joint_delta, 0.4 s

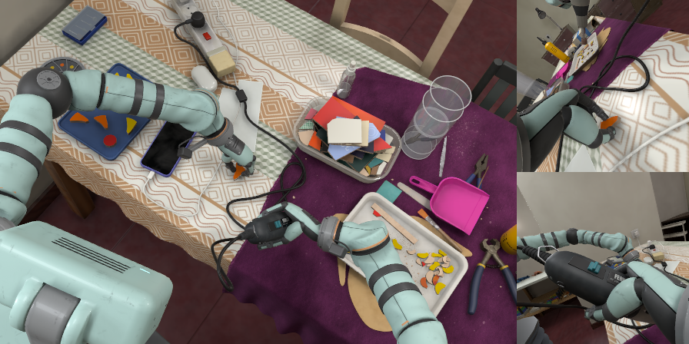R joints 92 55 -95 89 -15 65 123, 447 -26 162, -80 49 -35, 49 87 10, 13, tips 12 14 106, 21 47 104, 5 33 91. L joints 86 55 -89 83 126 -41 -30, 579 127 10, -1 0 -100, -33 95 0, 4, tips 13 -28 102, 14 -53 103, 6 -36 60. Torso joints 170. Base. Camera 126 -202 1155, 38 23 -90, 63 -77 7

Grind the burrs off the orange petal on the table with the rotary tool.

R502501499502499498501487t503515499i496486494m501497496 L506505501505502494507518t499513502i498491502m500500503 B500500500
